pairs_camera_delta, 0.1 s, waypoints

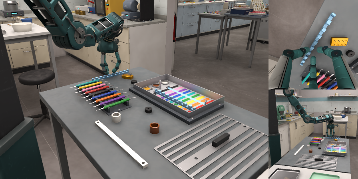R -122 -95 1082, 2 91 42, 59 32 -74, 26, tips 0 -21 153, 18 10 153, -19 11 152. Base. Camera 402, -2 -91 -42

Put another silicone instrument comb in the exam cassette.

position x=+1 y=+17 z=+11 rotation rx=+0.2 ry=+0.1 rz=+0.0 grip=-1 thumb thumb_x=+0 thumb_y=+1 thumb_z=+0 index index_x=+0 index_y=-1 index_z=-1 middle middle_x=+0 middle_y=+0 middle_z=+1 | base forward=+0 left=+0 turn_left=+0.0
